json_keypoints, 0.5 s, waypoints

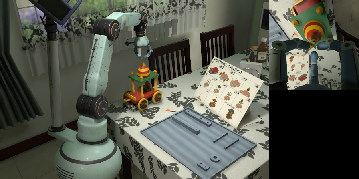R 489 52 310, 0 -2 -100, 94 34 -1, 19, tips 0 -19 132, 14 8 132, -15 8 132. Base. Camera -853 -871 961, 71 53 -47, 57 -82 -6
{"arm": {"points": [488.8, 54.6, 430.4, 470.5, 45.5, 310.5, 507.3, 58.7, 310.3], "thumb": [0.0, -19.3, 132.1], "index": [14.3, 8.3, 132.0], "middle": [-14.6, 8.2, 131.9]}, "base": [0.0, 0.0, 0.000]}

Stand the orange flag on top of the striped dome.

{"arm": {"points": [494.9, 35.0, 422.8, 476.2, 25.7, 303.0, 513.9, 39.3, 302.7], "thumb": [0.0, -18.5, 132.2], "index": [15.4, 9.2, 132.8], "middle": [-15.5, 9.3, 132.7]}}
